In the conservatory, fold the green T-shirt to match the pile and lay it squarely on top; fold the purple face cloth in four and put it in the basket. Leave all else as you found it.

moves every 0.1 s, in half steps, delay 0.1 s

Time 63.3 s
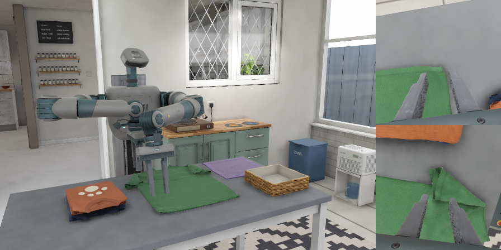C511 R443608568500600500456500590040e360538555 L474611503510597479409500458041e505543595

hold
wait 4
R503500503
hold
hold
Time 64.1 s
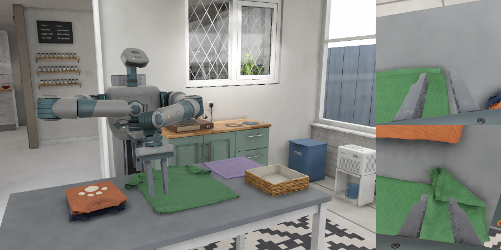C511 R443608568500600500456500590040e360538555 L473611503510597478409500458041e505544594

hold
hold
R500502502500494500494 L500500502500500500494
R501502504500488500500
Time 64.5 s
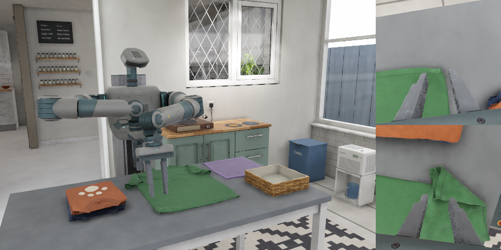C511 R444608568500600500456500590040e360538555 L473611503510597478409500458039e505544594

R502502508500476500500
R502502510500468500500 L498502502502500500500
R503502512500460500500
R501502512500456500500e506496501 L498502502502498502500
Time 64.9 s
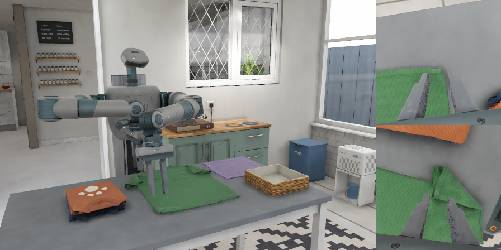C511 R444608569500600500444500583034e360538555 L473611503510597479409500458035e504544594

R500504510500452500500e506496501 L498502502
R502504510500450500500
R502506510500450500500 L498502502502500500500
R503506512500450500500 L500504502
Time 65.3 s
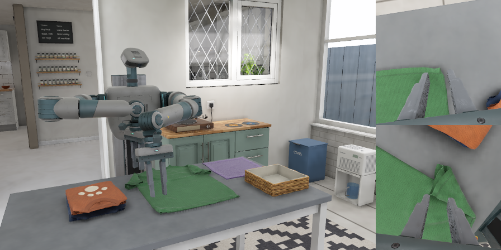C511 R444609570500600500424500564034e361538555 L473611503510598480409500458035e503544594

R502508510500452500500 L498504502502500502500
R502508510500452500500 L498504502
R502510510500452500500 L498504500
R502510510500450500500 L498506500502500502500
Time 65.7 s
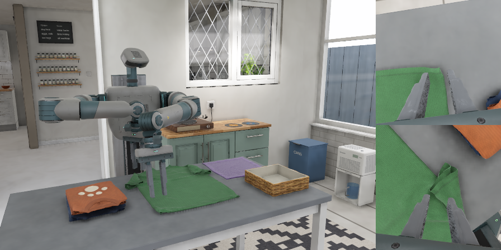C511 R444610571500600500409500541034e362540555 L473612503509598481409500458035e501544594

R502510508500450500500 L498506500
R502510508500450500500 L498508502
R502512508500452500500 L500508502502498500500
R502514508498452500500e502500500 L500508502
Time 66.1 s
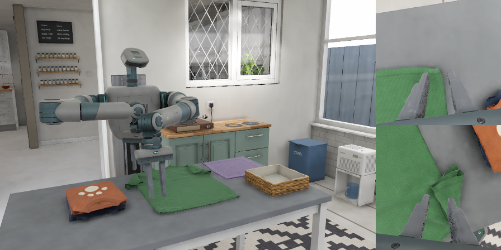C511 R445611572500600501401500513034e362542554 L472613502508598482409500458035e500545593

R501516506498452500500 L500508502
R503516505500450500500 L498510502502500502500
R503516505500450500500 L498510502
R503518503500452500500 L498512502502500502500
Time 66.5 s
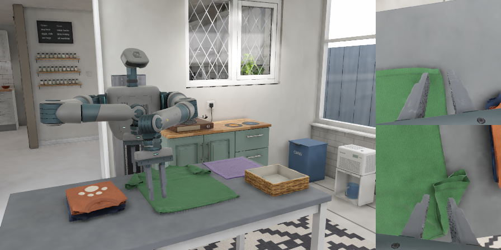C511 R445613573500600500401500485034e363543554 L472614502508598484410501457035e498546593

R503522503500458500500 L498516502502500500500
R503528503498464502500 L500522502504498499500
R503538503499474504500 L500536502505498497500
R500546502497482505500 L501546504507498496500
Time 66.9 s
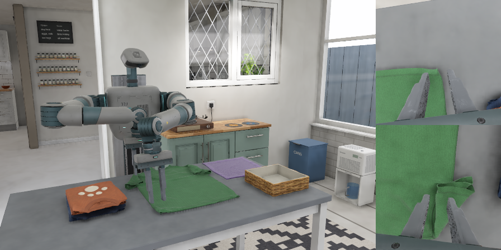C511 R445617573499600500408499462034e363545554 L472617502508599486410501457035e495548592

R498546502497488505500 L499548504
R498538502498492502500 L501540504505500497500
R500524502 L501526504
hold
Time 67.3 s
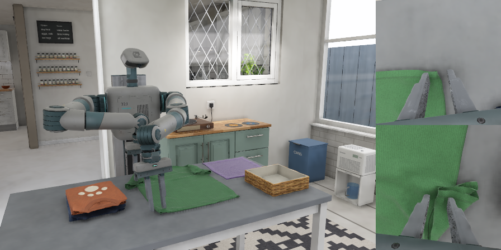C511 R445624573497600499411497455034e365549554 L472624501510599490410504456035e488553592

L501504506
hold
hold
hold
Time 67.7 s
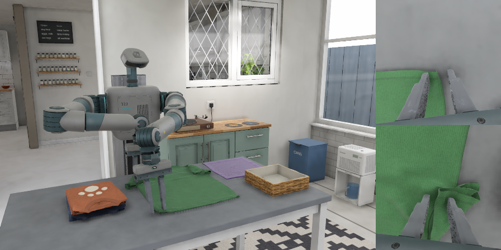C511 R445625573497600499411497455034e366550554 L472625501510599490410505456035e485554591

hold
L501500506
L502500508
hold
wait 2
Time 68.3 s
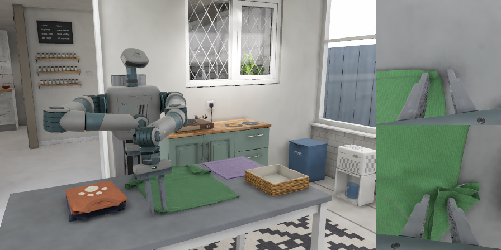C511 R445625573497600499411497455034e365550554 L472625502511599490410505456035e486554591

L501500506
hold
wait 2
L501504504
hold
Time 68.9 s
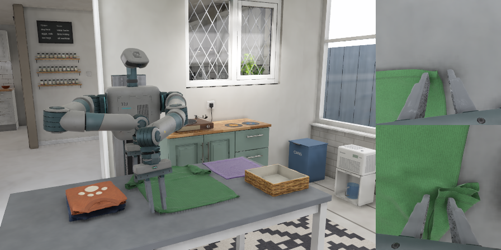C511 R445625573497600499411497455034e365550554 L472625502511599490410505456035e487554591

L501506506
L501506506
L501506506
L501506506
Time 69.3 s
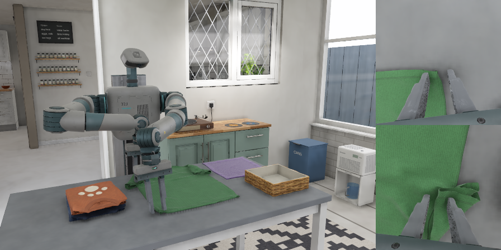C511 R445625573497600499411497455034e365550554 L472626502510599490410505456035e486554591

L501506506
L501506506
L501506504
L501506504
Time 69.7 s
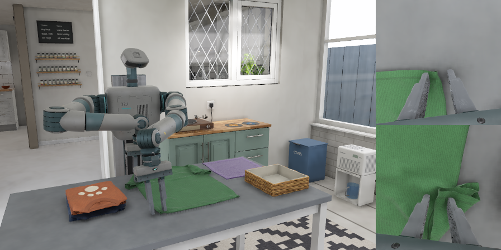C511 R445625573497600499411497455034e366550554 L472627502510599490410505456035e487555591

hold
L501506506
L501506506
L501508506
L501500506
hold
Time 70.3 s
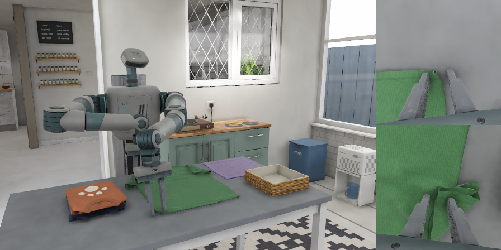C511 R445625574497600499411497455034e366550554 L472628502511599490410505456035e486555591

hold
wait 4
R500504502
R500506502
hold
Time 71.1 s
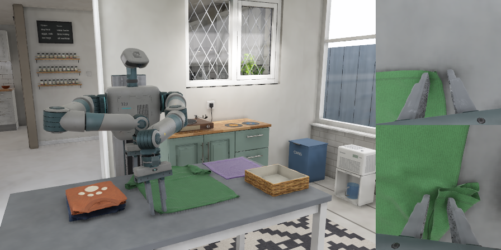C511 R445625573497600499411497455034e366550554 L472627502511599490410505456035e486555591

R500506502
R500506502
R500508502
hold
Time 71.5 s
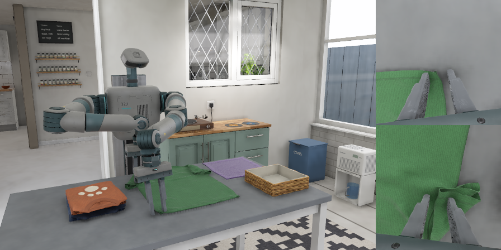C511 R445626573497600499411497455034e366551554 L472627502511599490410505456035e486555591

R500506502
R500506502
R500508502
hold
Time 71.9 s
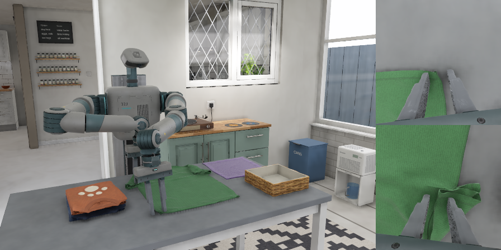C511 R445627573497600499411497455034e366551554 L472627502511599490410505456035e486555591

R500506502
R500506502
R500508502
R500508502
R500500502
hold
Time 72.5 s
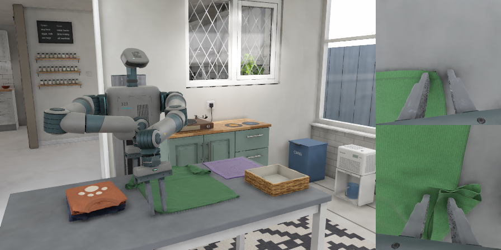C511 R445627573497600499411497455034e366552554 L472627502511599490410505456035e486555591

hold
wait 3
R500502502500500500494 L503500505500500500495
R498502500500500500490 L506500507500500500491
R496502499500500500490
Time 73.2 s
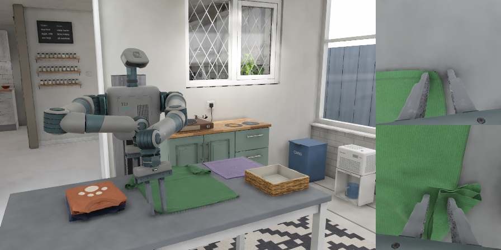C511 R445627573497600499411497455033e366552554 L472627502511599490410505456031e486555591

R494502499500500500496 L506502509500500500496
R494502499 L506502507
R494502499500500500496 L506502509500500500493
L508502507
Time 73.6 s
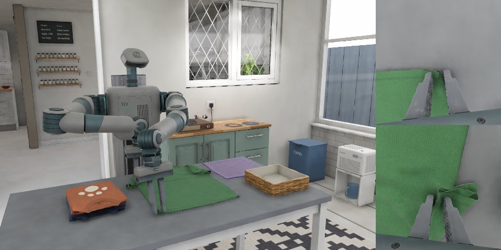C511 R444627573497600499411497455020e365552554 L473627502511599490410505456021e488555592

R496504499500500500495 L508502507498500500497
R496504499 L508502507
R494502499500500500497 L508502507500500500497
R494502499 L508502507500500500500
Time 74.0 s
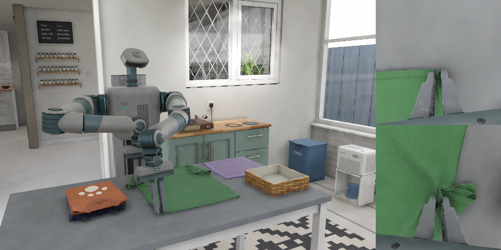C511 R443627573497600499411497455012e364552554 L474627503511599490410505456012e490555592

R494502499 L506502507500500500495
R493504497500500500495 L506502507
L506502507
L506502507
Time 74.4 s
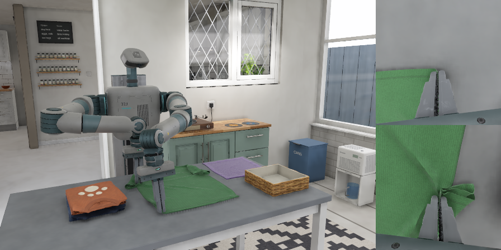C511 R442627572497600499411497455004e362552554 L475627503511599490410505456003e492555592

hold
hold
hold
hold
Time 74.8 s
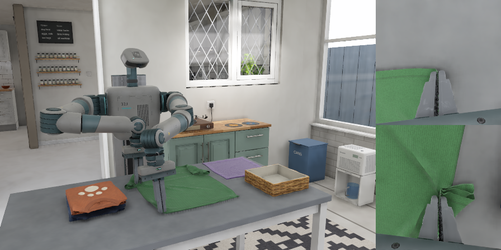C511 R442627572497600499411497455004e362552554 L475627504511599490410505456003e493555592

hold
R498490502 L503494503498500502500
R498476502500498498500 L505486505495500505500
R498466502500496498500 L507478505493502508500
R499462504500496498500 L506474507494502509500
R499460506500496498500 L506472507494502509500
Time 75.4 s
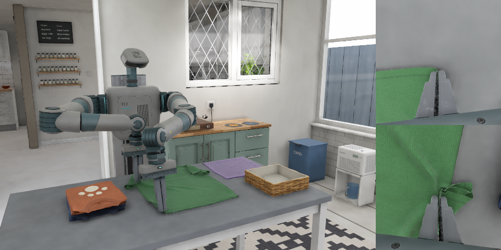C511 R442624572498600499411498454004e361550554 L476626504509599488410503456003e498554593

R499462504502496498500 L505474505494500509500
R501472504 L503482503
hold
hold
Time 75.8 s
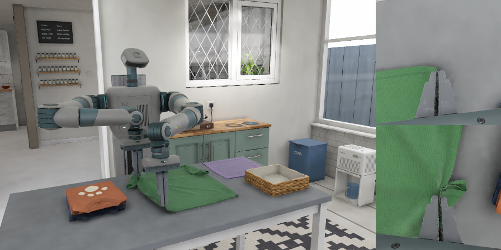C511 R442618572499600499412499452004e360547554 L477622504504599485410497457003e505552594

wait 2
L501500504
R500504502
R498512500
R496522501
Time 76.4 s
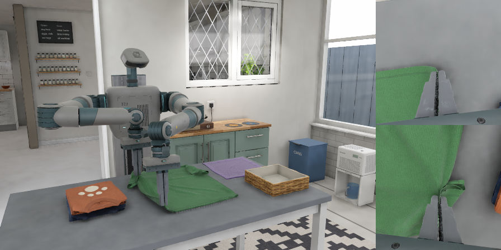C511 R442617573500600500412500452004e360546554 L477621504503599484410496457003e505552595

R494530499
R494534501500500498500
R494534499
R496532499500498498518
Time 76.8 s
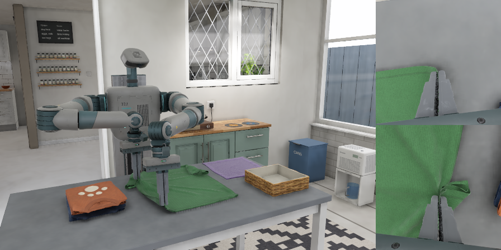C511 R441622572500600500412500452004e359549554 L477621504503599485410496457003e506552595

R496524501
hold
hold
hold
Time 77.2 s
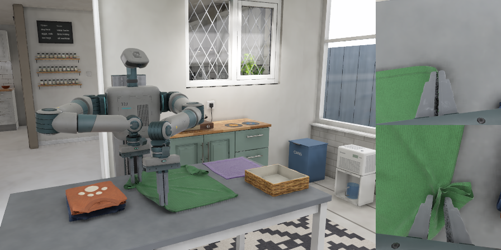C511 R440626572501600500413500451022e358552554 L477621504503599485410496457003e506552595

hold
R500500502
R500496502
R500492502
R500492502
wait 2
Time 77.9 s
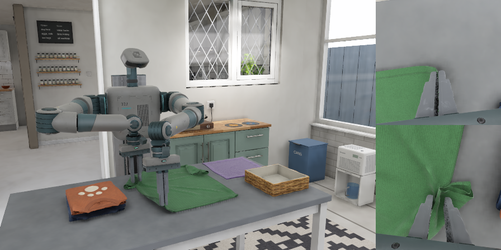C511 R440624572501600500413500451022e358551554 L477621504503599485410496457003e506552595

hold
R500496500500500500506
R500492498
R497488497498502502500
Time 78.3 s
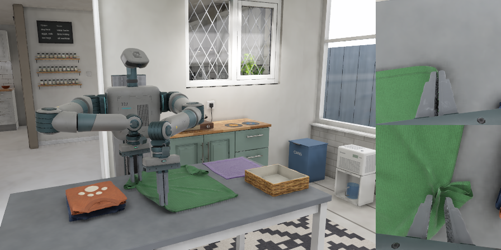C511 R440624572501600500413500451028e358551554 L477621504503599485410496457003e505552595

R495486495
R491488494
R486494491
R481502490
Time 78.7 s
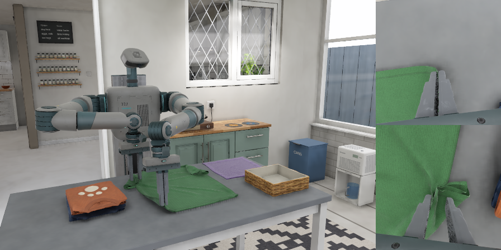C511 R440622571500600499412499452028e357549554 L477621504503599485410496457003e505552595

R479508490
R484512493
R491514496
R498518498
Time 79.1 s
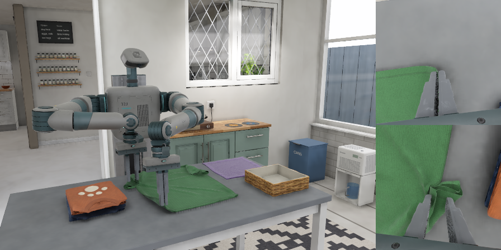C511 R437622569500600500412499452028e354550555 L477621504503599484410496457003e506552595

R500520500
R500520502
R500516502
hold
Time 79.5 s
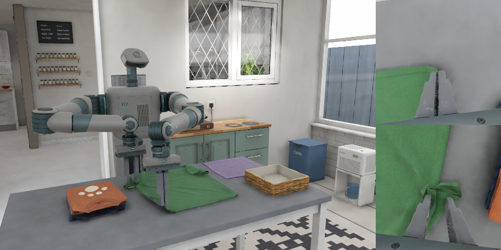C511 R436625569500600500412499452028e353552555 L477621504503599485410496457003e506552595

R500506502
hold
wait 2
R502502502500500500495
R505502503500500500490
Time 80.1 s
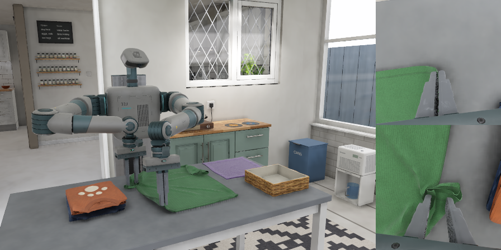C511 R436626569500600500412499452028e353552555 L477621504503599484410496457003e505552595

R505502505
R505502505500500500497
R505502505e506488499
R505502505500500500496e509490496
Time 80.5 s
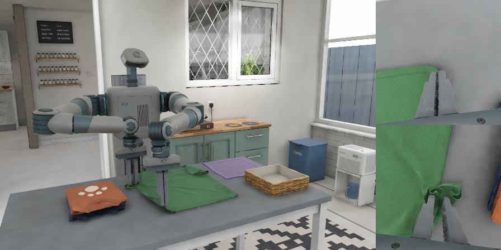C511 R437626569500600500412500452015e354552555 L477621504503599485410496457003e505552595

R507502505
R507502505500500500497
R507502505
R505502505
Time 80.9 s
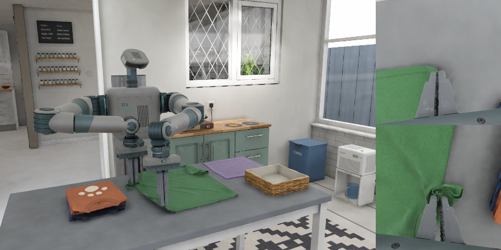C511 R438626569500600500412500452008e355551555 L477621504503599485410496457003e506552595

R506502507
R505502505500500500495
R505502505
hold
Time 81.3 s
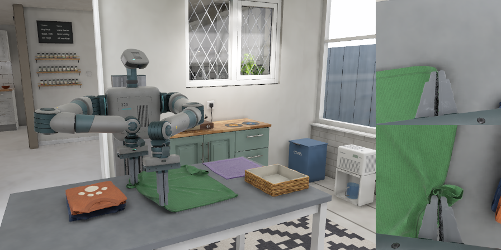C511 R438626570500600500412500452005e356551554 L477621504503599485410496457003e506552595

hold
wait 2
R497494503
R491484504500498500500 L501500504
R485470505 L501496504
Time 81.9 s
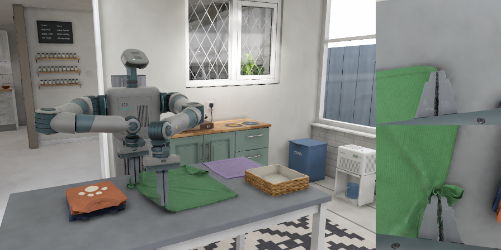C511 R439626570500600500412500452005e356551554 L477621504503599485410496457003e506552595

R481460508500496500500 L503494505498500502500
R482448510500494500500 L505492505
R486442513500494500500 L508490507
R493438514500492500500 L510486508497502505500
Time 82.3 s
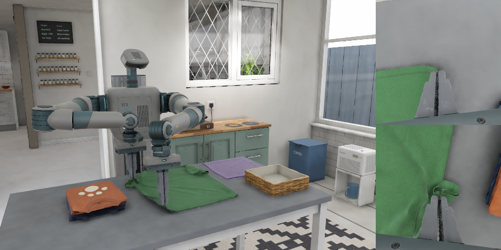C511 R436621571500600500413500451005e353548555 L477621504503599484410496457003e507552595

R501438516500490500500 L512484510497502507500
R508440519500488500500 L517484511495500507500
R514448519500488502500 L519484512497500507500
R516456517500490502500 L519486510497500505500
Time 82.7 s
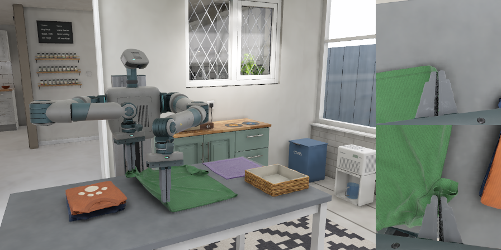C511 R435610573500600500416500446005e353542555 L479618505500598483410492457003e512551596

R515468513500492500500 L516488509499500504500
R510480508
L505496505
R501498504
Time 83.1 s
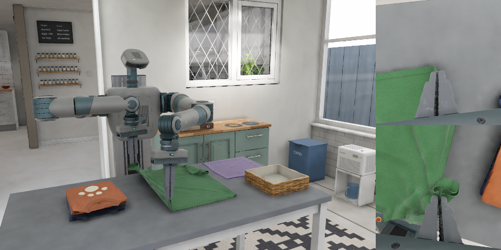C511 R438603575500600500419500442005e356538555 L482616507497598482410490457003e516551598

hold
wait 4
L500502500
hold
hold
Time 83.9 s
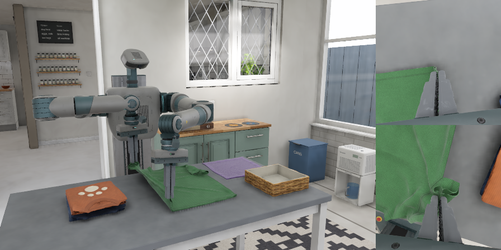C511 R438603575500600500419500441005e356538555 L482616507497598482410490457003e517551598

hold
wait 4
R507502505 L503500505498500502500
R516502509 L506500507497500505500
R528502515e533490499 L510498508495500507500
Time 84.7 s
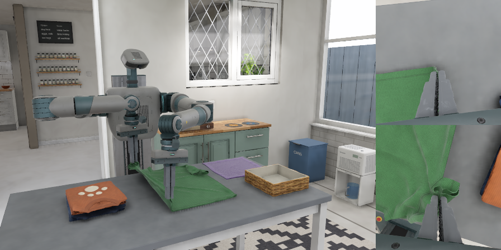C511 R438603575500600500419500441005e356538555 L482616506497598482410489457003e517551598

R539502518 L512498510496500509500
R545504521502500498500 L517498511494500511500
R550506524 L519500512495500513500
R552508524503500495500 L521502514493500514500
